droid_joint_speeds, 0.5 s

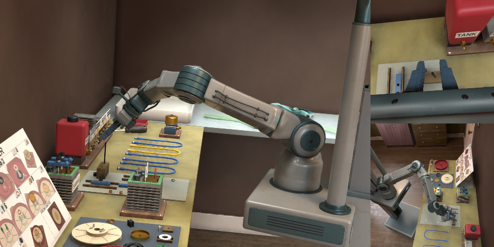R joints -34 66 -72 93 110 62 94, 751 -34 972, 63 19 -75, 28 -96 -1, 24. Torso joints 542. Base. Camera -163 1778 1533, 31 -92 -24, -94 -34 8

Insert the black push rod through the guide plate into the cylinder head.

[0.02, 0.04, 0.07, 0.03, 0.08, -0.03, -0.09, 0.78, 0.000, 0.000, 0.000, 0.000]
